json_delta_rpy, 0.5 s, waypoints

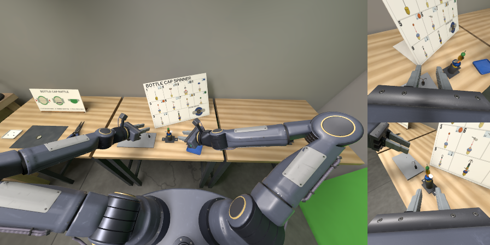R 419 19 134, 45 68 -57, 83 -55 0, 31. L 468 234 134, 69 -47 -55, -56 -83 0, 34. Base. Camera 49 3 686, 64 2 -77, 3 -100 0

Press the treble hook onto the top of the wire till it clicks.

{"right": {"position": {"x": 0.1, "y": 0.2, "z": -0.1}}, "left": {"position": {"x": 8.9, "y": 7.4, "z": -88.9}, "rotation": {"roll": -0.6, "pitch": -0.8, "yaw": 20.7}}, "base": {"forward": -0.2, "left": -0.1, "turn_left": 0.0}}
